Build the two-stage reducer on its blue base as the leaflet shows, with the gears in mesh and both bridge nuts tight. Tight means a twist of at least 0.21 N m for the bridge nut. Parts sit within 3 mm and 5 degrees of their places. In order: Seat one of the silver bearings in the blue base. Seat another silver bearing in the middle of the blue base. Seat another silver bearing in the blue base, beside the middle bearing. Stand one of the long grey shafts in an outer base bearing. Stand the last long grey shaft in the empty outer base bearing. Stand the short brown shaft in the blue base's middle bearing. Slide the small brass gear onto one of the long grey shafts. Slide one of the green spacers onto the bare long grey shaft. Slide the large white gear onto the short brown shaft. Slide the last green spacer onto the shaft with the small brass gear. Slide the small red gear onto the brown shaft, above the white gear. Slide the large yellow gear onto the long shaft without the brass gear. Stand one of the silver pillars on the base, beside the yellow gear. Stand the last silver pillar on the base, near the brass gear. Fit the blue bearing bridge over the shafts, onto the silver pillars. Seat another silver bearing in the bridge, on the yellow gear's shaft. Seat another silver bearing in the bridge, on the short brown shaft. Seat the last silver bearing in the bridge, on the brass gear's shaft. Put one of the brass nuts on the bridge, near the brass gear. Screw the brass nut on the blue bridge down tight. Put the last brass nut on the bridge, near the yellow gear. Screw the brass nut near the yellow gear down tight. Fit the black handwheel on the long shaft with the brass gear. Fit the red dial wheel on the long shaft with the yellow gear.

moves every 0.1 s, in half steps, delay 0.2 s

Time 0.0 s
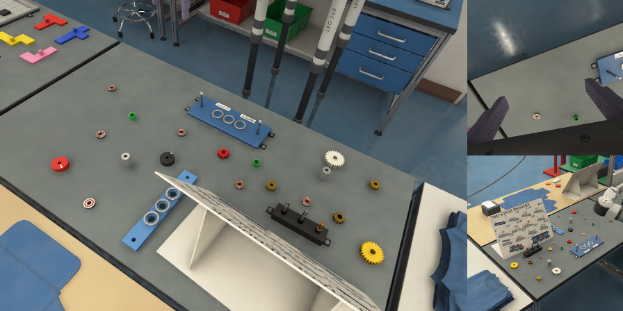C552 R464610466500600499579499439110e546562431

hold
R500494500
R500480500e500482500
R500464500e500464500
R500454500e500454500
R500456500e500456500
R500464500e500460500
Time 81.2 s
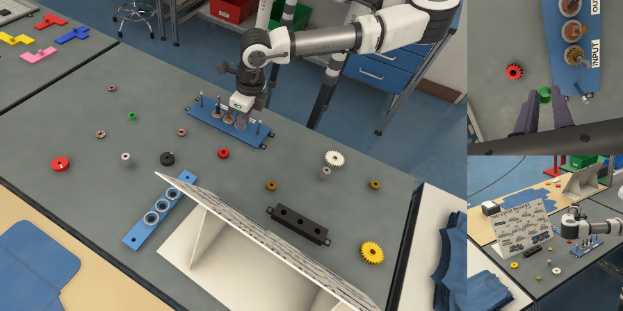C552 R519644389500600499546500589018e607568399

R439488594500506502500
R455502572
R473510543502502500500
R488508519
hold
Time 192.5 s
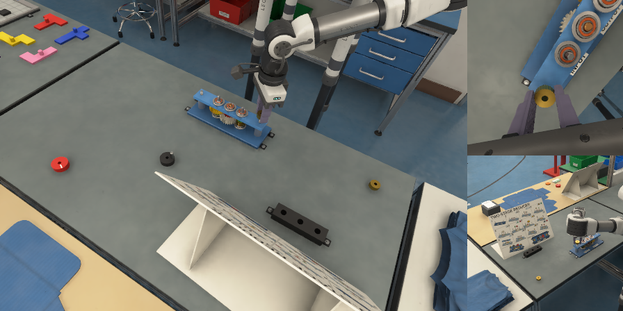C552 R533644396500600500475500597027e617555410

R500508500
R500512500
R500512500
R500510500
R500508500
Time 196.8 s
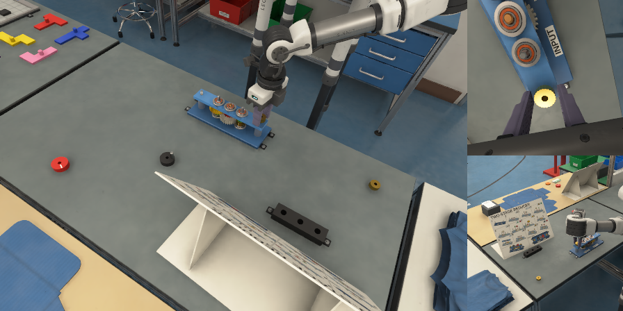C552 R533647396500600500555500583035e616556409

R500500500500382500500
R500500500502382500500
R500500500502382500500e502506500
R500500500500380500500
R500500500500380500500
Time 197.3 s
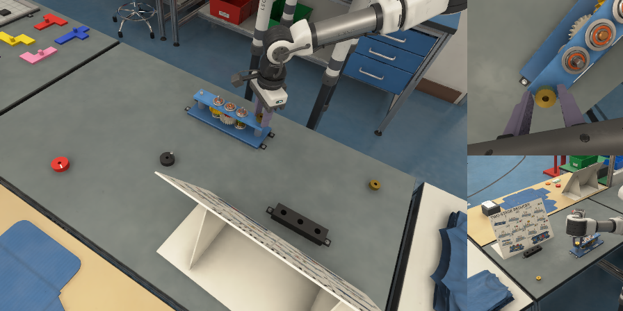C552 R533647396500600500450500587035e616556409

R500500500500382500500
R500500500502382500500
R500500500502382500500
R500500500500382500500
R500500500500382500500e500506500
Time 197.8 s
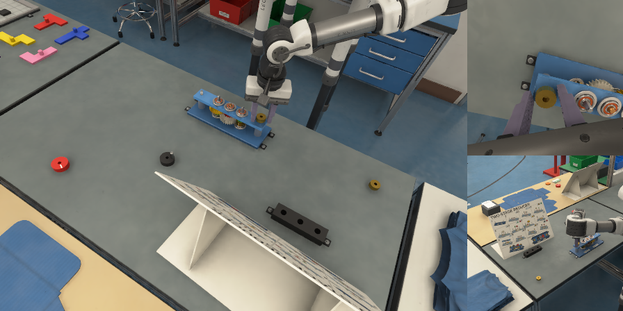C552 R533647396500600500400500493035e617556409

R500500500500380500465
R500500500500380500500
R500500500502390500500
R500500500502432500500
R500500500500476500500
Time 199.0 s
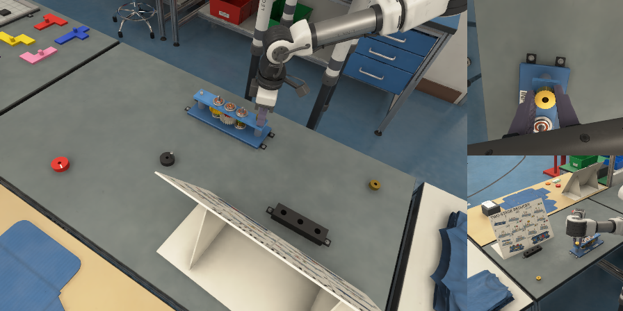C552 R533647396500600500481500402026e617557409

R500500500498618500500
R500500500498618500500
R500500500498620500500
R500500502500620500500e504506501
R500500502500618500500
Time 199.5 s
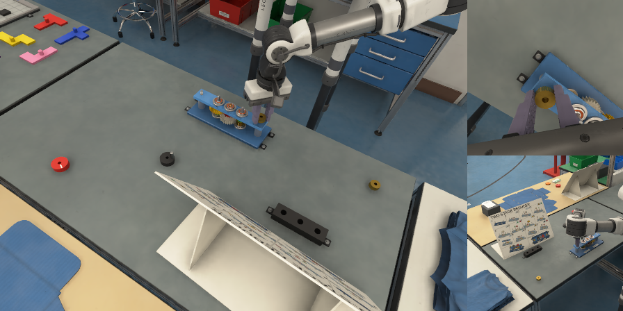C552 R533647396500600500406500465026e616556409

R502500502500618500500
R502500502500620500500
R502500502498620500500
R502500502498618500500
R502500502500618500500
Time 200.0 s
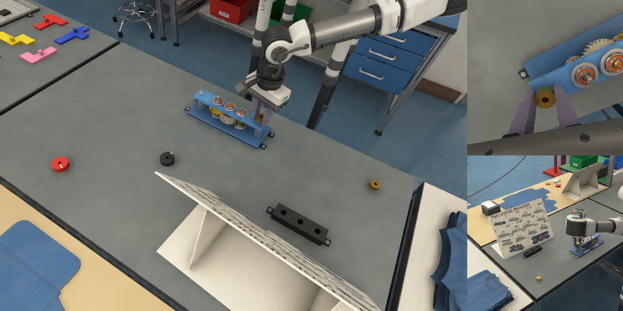C552 R533647396500600500436500577026e616557409

R504502499500618500500
R504502499500618500500
R504502499498618498500
R504502499498620498500
R503502497498620500500
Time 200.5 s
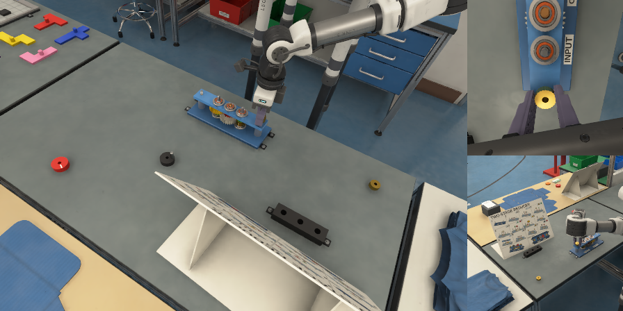C552 R533648396500600500540500592026e616556409

R503502497498618500500
R503500497498618500500
R502500498498618500500
R502500498498618500500
R502502498496618501500
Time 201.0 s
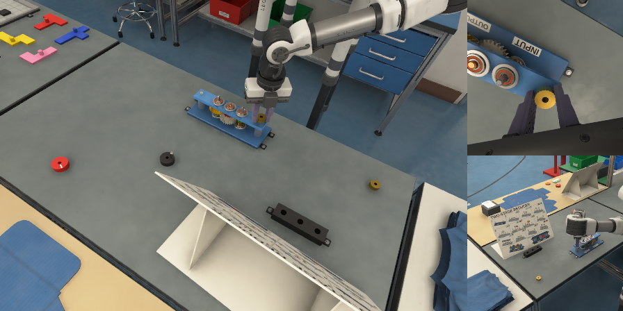C552 R533648396500600501600500504026e616556409

R502502498496618501510
R502500498498620500509
R500500498498612500500
R500500498498570500500
R500500500500516500500
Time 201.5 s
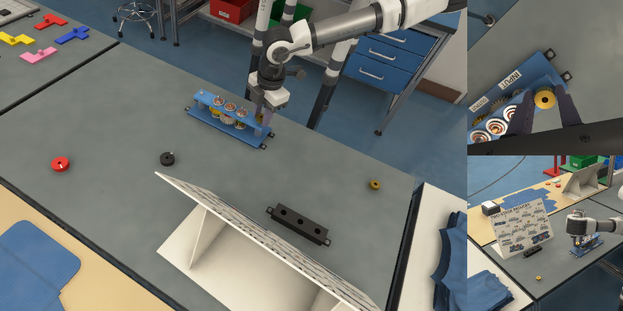C552 R533648396500600500557500418030e616555409

R500500500500454500500
R500500500500406500500e502508500
R500500500502384500500
R500500500502382500500
R500500500500382500500
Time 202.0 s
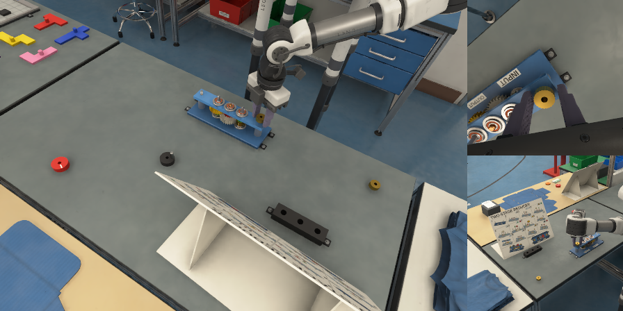C552 R533648396500600500569500428035e616555409

R500500500500382500500
R500500500500380500500
R500500500502380500500
R500500500502382502500
R500500500500382500500e502508500
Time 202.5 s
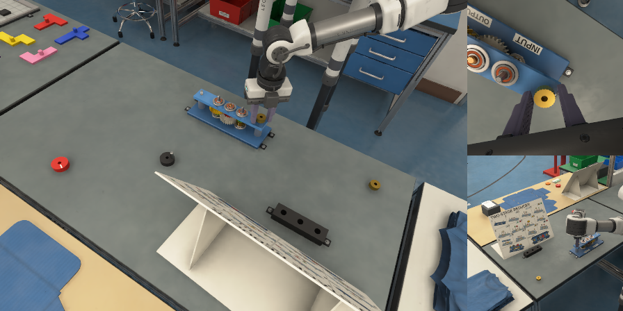C552 R533648396500600499595500531035e616555409

R500500500500382500500
R500502500500382500500
R500502500500382500500
R500500500502380500500
R500498500502380502500
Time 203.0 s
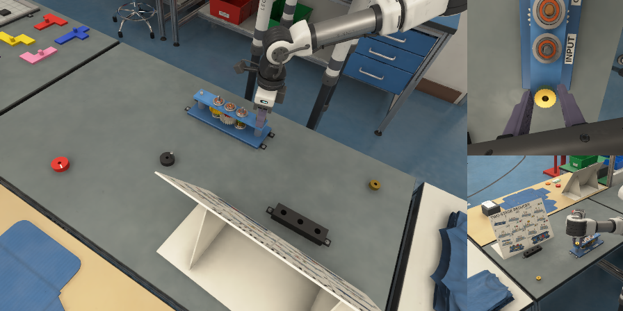C552 R533648396500600499526500597035e616557409

R500500500500382500500
R500500500500382500500
R500500500500382500500
R500500500500382500500e504506501
R500500500500382500500
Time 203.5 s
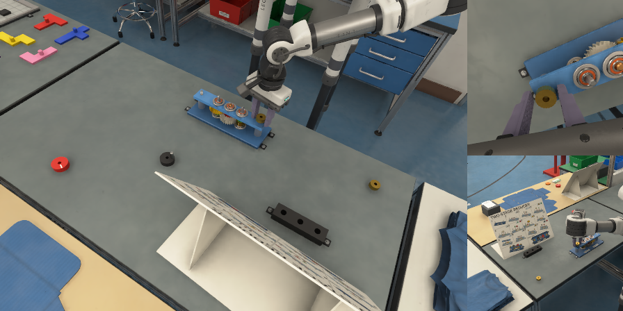C552 R533648396500600500424500565035e616556409

R500500500502380500500
R500500500502380500500
R500500500500382500500
R500500500500382500465
R500500500500382500500
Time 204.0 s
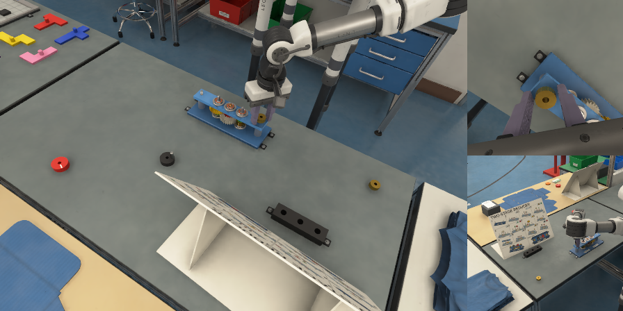C552 R533648396500600500408500461035e617557409

R500500500502390500500e506508501
R500500502502430500500
R498500500500474500500
hold
hold
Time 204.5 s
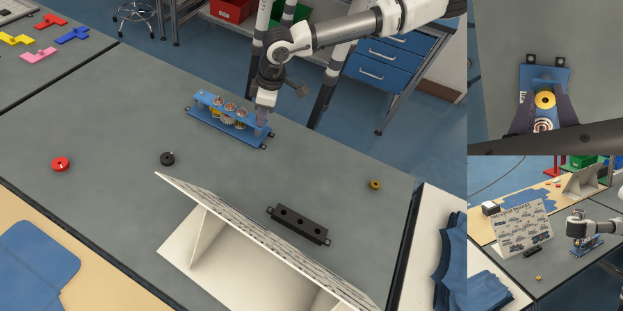C552 R534648396500600500479500402026e617558409

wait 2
R500500500500550500500
R500500500500600500500
R498500500500620500500
R498500500498620500500
R500502500498618500500
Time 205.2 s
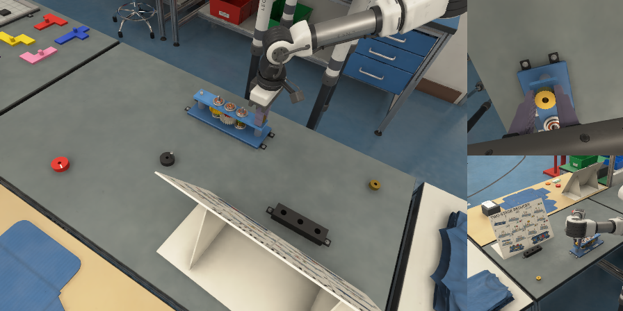C552 R533648396500600500439500421026e617558409

R500502502500618500500
R500502502500620500500
R500502502500620500500
R502502502500618500500
R502502502498614500500
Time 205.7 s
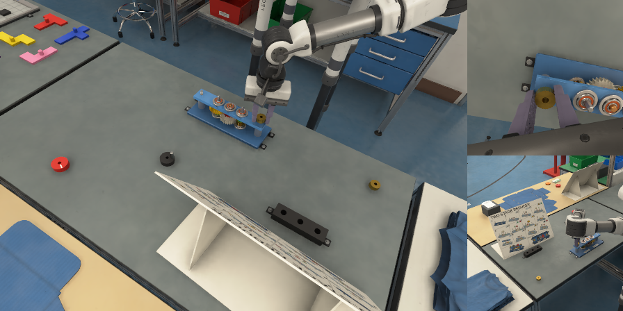C552 R533648396500600500402500521026e616557409

R502502502498586500500
R502500502500556500500
R504500501500542500500
R504500501500540500500
R504500501500538500500
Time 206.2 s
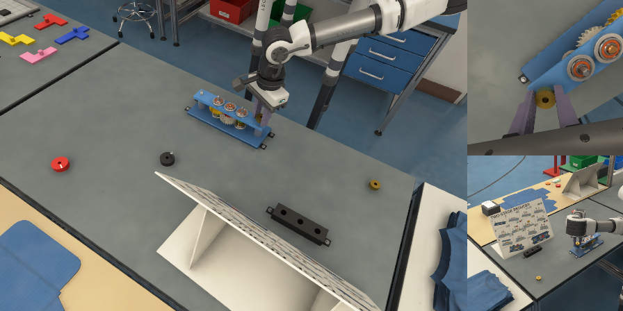C552 R533648396500600499447500585026e616556409

R504500501500544498500
R504502501500572498500
R504502499500602498500
R504502499500616498500e502504500
R504502499498618498500
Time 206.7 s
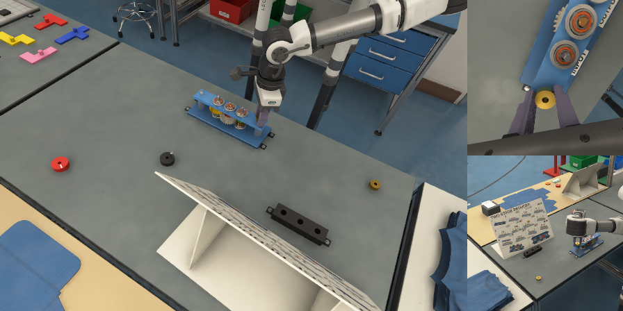C552 R533648396499600500498500600026e616556409

R504502499498618498500
R503502497498618500500
R503502497498618500500
R503502497498620500500
R503502497498620500500
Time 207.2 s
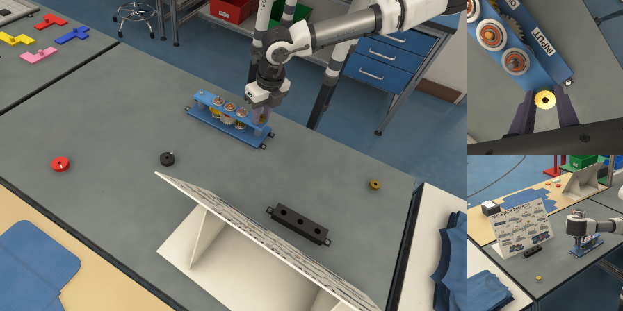C552 R533648397500600501589500546026e616556409

R501502496496618501500
R501502496496618501500
R501502496498620500510
R501502496498620500509
R500502498498610500500
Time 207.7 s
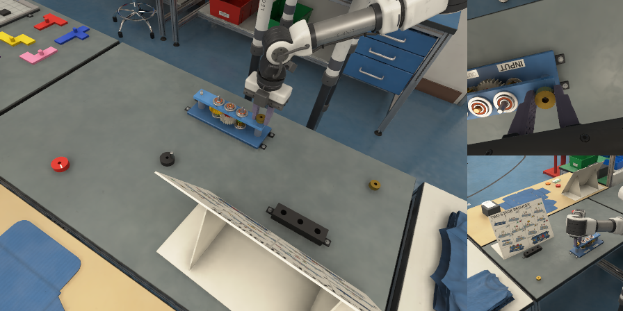C552 R533648396500600500586500450026e616555409

R500500498498568500500
R500500498498518500500
R500500498500456500500
R500500500500406502500
R500500500500384502500e502510502
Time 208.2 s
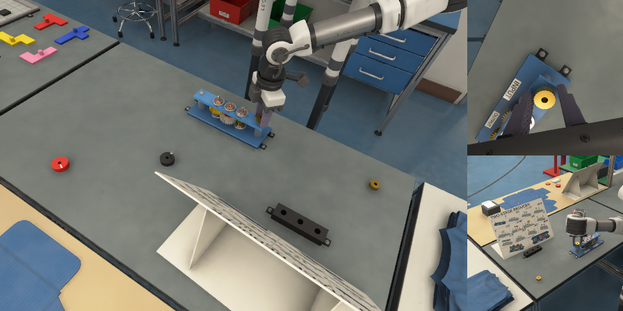C552 R533648396500600500534499406035e616555409

R500500500500380500500
R500500500502380500500
R500500500502382500500
R500500500502382500500
R500500500500382500500
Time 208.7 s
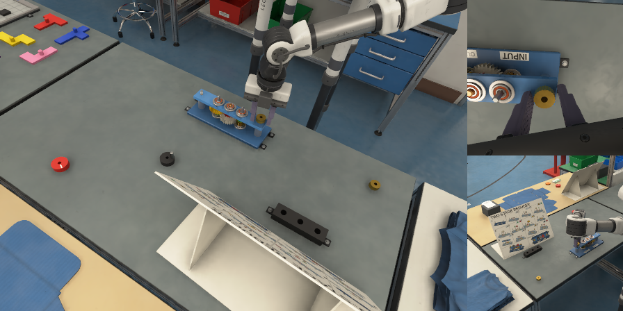C552 R533648396500600500599500486035e616556409

R500500500500382500500
R500500500500382500500
R500500500502380500500
R500500500502380500500e506508501
R500500500500382500500
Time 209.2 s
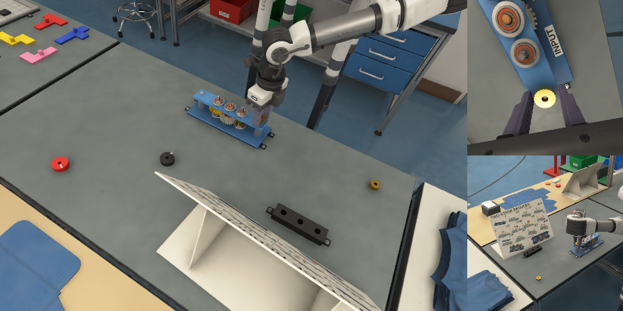C552 R533648396500600500557500582035e616556409

R500500500500382500500
R500500500500382500500
R500500500500382500500
R500500500500382500500
R500500500500382500500
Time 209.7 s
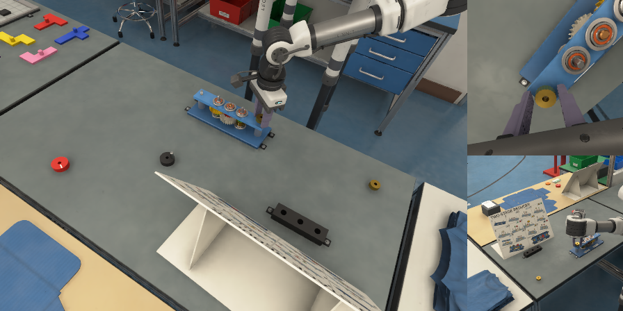C552 R533648396500600500451500587035e616557409

R500500500500380500500e504508501
R500500500500380502500
R500500500500382502500
R500500500502382500500
R500500500502382500500
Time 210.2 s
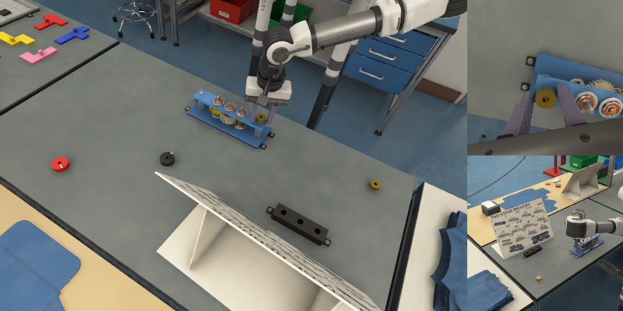C552 R533648396500600499400500494035e617558409

R500500500502382500465
R500500500500382500500
R500500500500390500500e502508500
R500500502500430500500
R500500500500474500500
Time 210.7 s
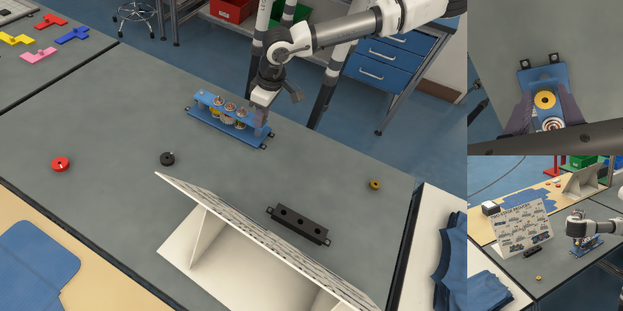C552 R533648396500600500451500413035e617558409

hold
hold
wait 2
R500500500500550500500
R500502500500600500500
R500502500500616500500
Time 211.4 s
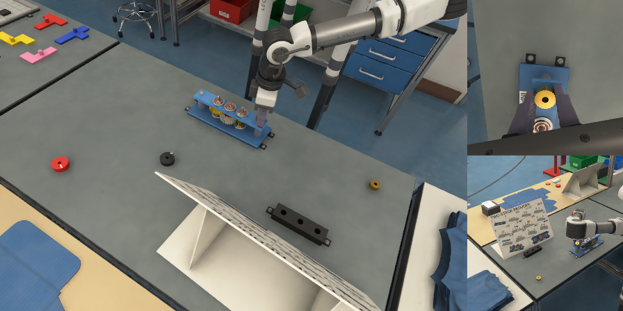C552 R533648396500600500480500402027e617559409

R500502500498618500500
R500502500498618500500
R500502500498618500500
R500502500498618500500
R502502500498620500500
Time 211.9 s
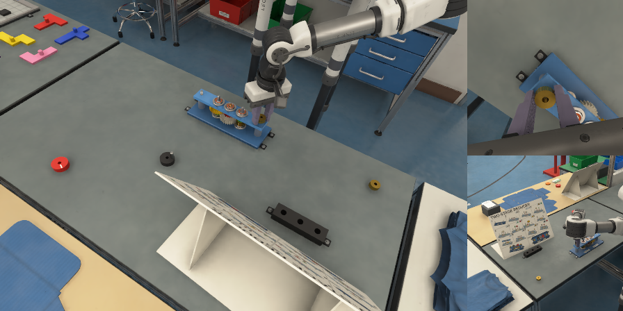C552 R533648396500600500406500466027e617558409

R502502500500620500500
R502502500500618500500
R502502500498618500500
R502502500498618500500
R502502500500618500500e504502501
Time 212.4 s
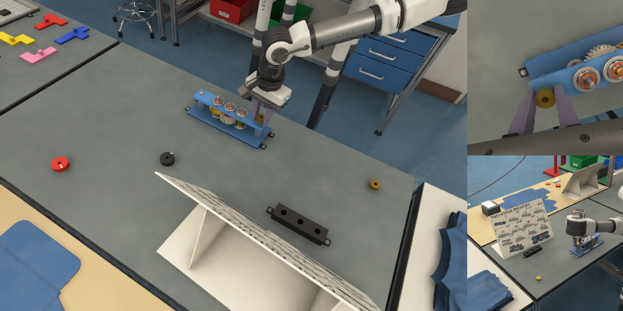C552 R533648396500600500421500562027e616557409

R502502500500618498500
R504502499498618498500
R504502499498620500500
R504502499498620500500
R502502500498618500500
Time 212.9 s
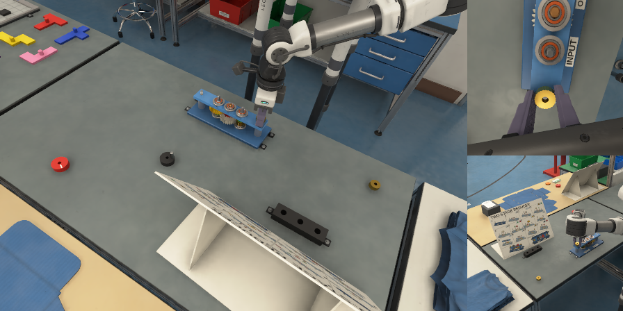C552 R533648396500600500531500595027e616556409

R502502498498618498500
R502502498498618498500
R502502498498618500500
R502502498498618500500
R502502498498620500500
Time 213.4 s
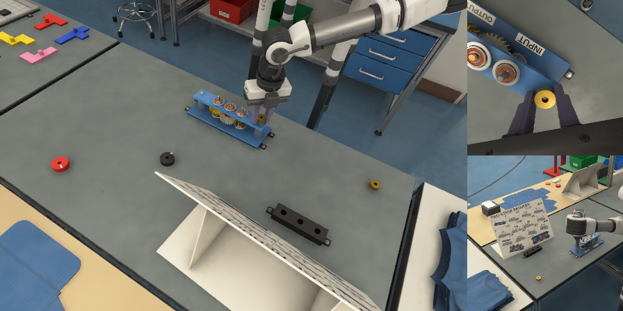C552 R533648396500600500599500514027e616555409

R502502498498620500510
R502502498498618500508e504506501
R502502498498610500500
R500500498498570500500
R500500500500518500500
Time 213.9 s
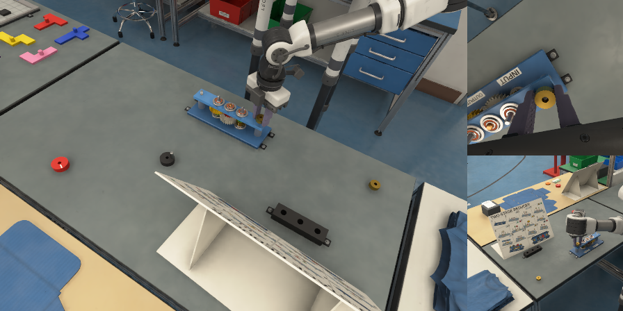C552 R533648396500600500556500417027e616555409

R500500500500454500500
R500500500500406500500
R500500500500384500500
R500500500500382500500
R498500500500382500500
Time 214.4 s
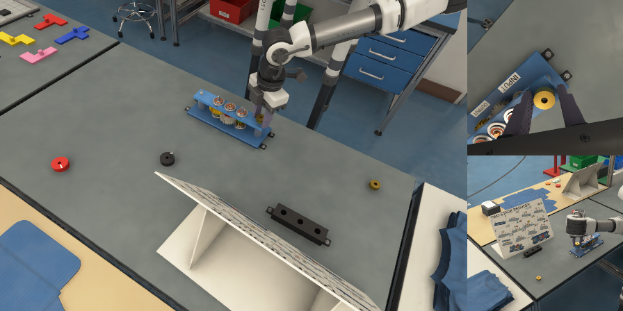C552 R534648396500600500551500414035e616555409

R498500500502380502500
R500500500502380502500
R500500500500382500500e504508501
R500500500500382500500
R500500500502382500500
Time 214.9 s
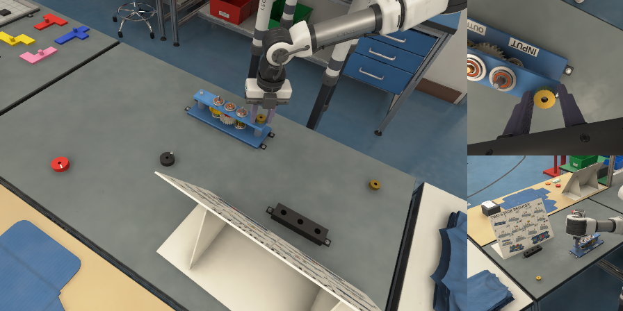C552 R533648396500600500600500508035e616555409

R500500500502382500500
R500500500500382500500
R500500500500380500500
R500500500500380500500
R500500500500382500500
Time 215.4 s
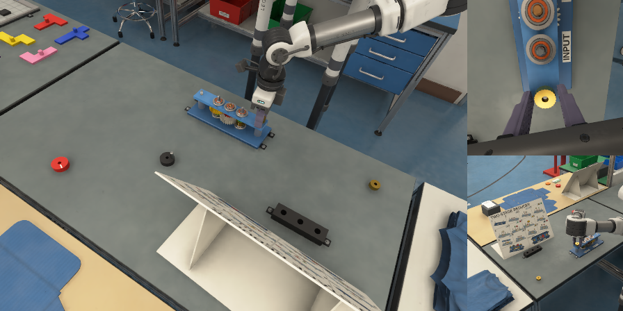C552 R533648396500600500537500593035e616556409

R500500500502382500500e504512499
R500500500502382500500
R500500500500382500500
R500500500500382500500
R500500500500380500500
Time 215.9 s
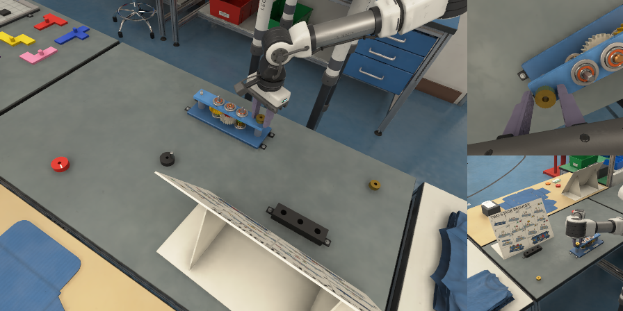C552 R533648396500600500433500574035e617558409

R500500500500380500500
R500500500500382500500
R500500500500382500500
R500500500500382500465
R500500500502382500500
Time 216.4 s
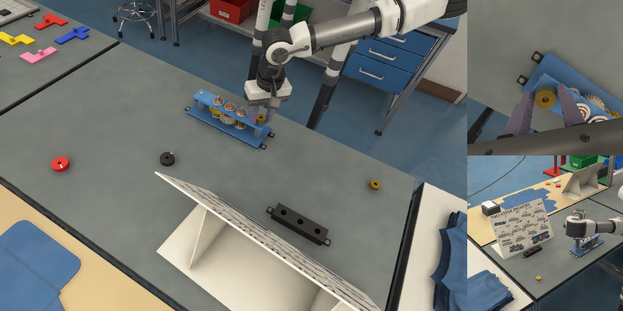C552 R533648396500600500408500462035e617558409

R500500500502390502500e502512502
R500500500500430500500
R500500500500474500500
hold
hold
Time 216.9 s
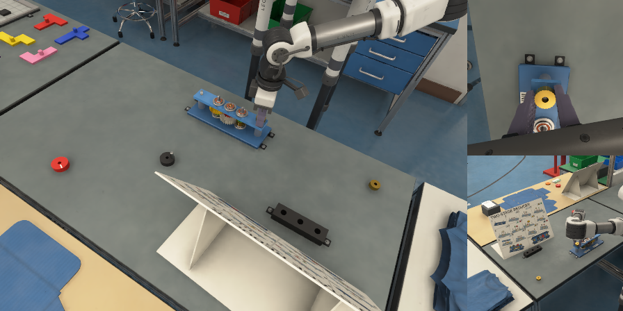C552 R533648396500600500479500402027e617559409

hold
hold
R500500500500550500500
R500500500500600500500
R500500500498618500500
R500502500498618500500
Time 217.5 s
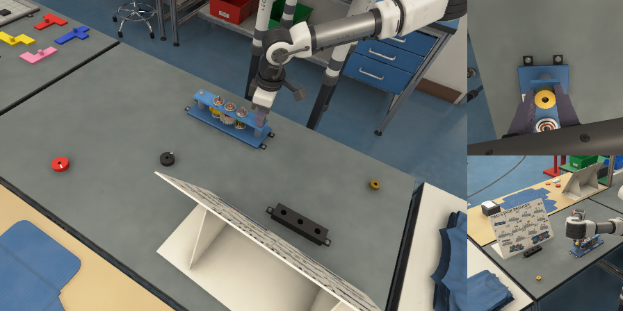C552 R533648396500600500456500410027e617559409

R502502500498618500500
R502502500498618500500
R502502500498618500500
R502502500498620500500
R502502500500620500500
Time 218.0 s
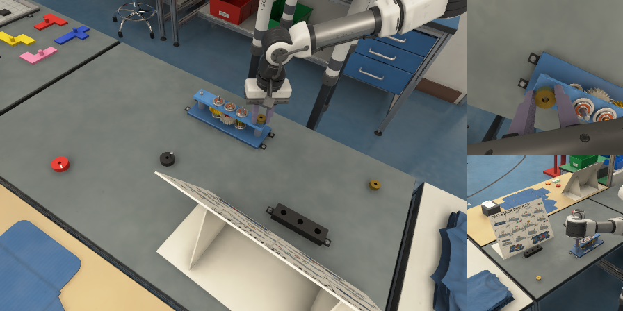C552 R533648396500600500400500499027e617558409

R502502500500618500500
R502502500500618500500
R502502500498618500500
R502502500498618500500e502504502
R502502500498620500500
